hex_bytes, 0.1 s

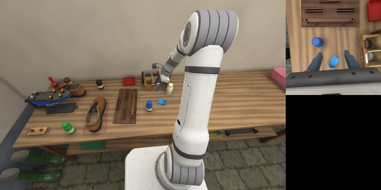R 95 573 561, -36 93 -3, -7 0 100, 60. Base. Head -5 50. Camera 761, 0 77 64, 100 0 0

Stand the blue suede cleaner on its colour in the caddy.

81F78881579481E8D073B800800800800800
